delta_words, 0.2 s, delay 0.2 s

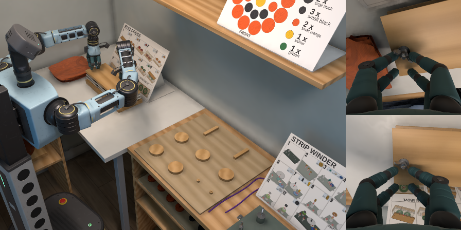R -210 1128 1650, 6 100 5, -66 0 75, 17, tips 19 -16 131, 19 17 131, -19 17 131, -19 -17 131. L -429 1150 1868, -7 100 -4, 45 0 -89, 17, tips 19 17 131, 19 -16 131, -19 -16 131, -19 16 131. Base. Camera 1257, 1 63 78, 100 -1 0

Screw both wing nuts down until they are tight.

R left 10 down 19 away 6 ccw 39 close 1t500500500i500500500m500500500r500500500 L right 0 close 1t500499500i500499500m500500500r500500500 B500500500
